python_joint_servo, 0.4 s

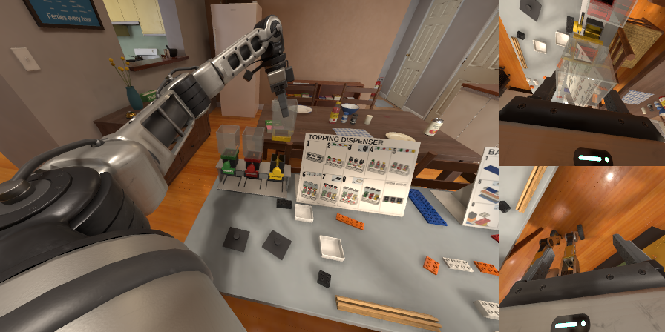R joints 102 78 -96 143 -84 91 -116, 272 -260 260, 0 0 -100, 0 -100 0, 110. L joints 94 46 -64 53 -90 101 135, 575 367 390, 20 -28 -94, 81 59 0, 76. Torso joints 472. Base. Head 45 38. Camera 101 61 578, 56 56 -61, 71 -71 0
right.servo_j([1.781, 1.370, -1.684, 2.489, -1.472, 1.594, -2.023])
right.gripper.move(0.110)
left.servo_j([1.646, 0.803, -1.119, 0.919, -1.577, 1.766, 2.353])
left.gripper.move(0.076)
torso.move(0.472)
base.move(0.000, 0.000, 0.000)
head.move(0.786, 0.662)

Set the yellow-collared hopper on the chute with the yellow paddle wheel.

right.servo_j([1.780, 1.371, -1.684, 2.489, -1.472, 1.593, -2.024])
left.servo_j([1.519, 0.738, -1.141, 0.823, -1.597, 1.614, 2.258])
left.gripper.move(0.066)
